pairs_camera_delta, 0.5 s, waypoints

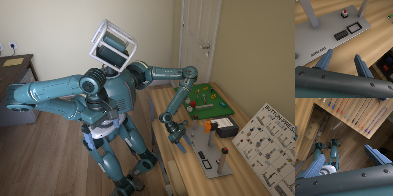R -147 124 686, 4 83 56, -57 48 -67, 110. L 223 278 1127, 59 80 10, -55 49 -68, 61. Base. Camera 916, -4 -83 -56

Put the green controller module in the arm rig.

R: position x=+0 y=+0 z=+0 rotation rx=-0.1 ry=+0.0 rz=+0.0 | L: position x=-10 y=-97 z=+120 rotation rx=+7.9 ry=+25.3 rz=+23.4 | base forward=+0 left=+0 turn_left=+0.0
